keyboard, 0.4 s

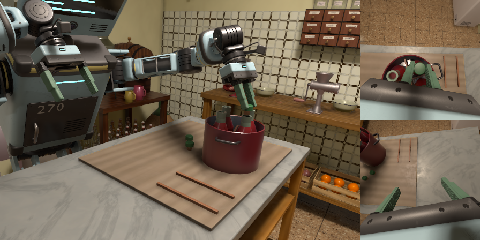R -250 153 671, 52 82 -25, -44 0 -90, 105. L 210 178 766, 33 87 -38, -76 0 -65, 28. Base. Camera 393, 2 30 95, 100 -6 0

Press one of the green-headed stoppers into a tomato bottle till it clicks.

L> d1 f20 x28
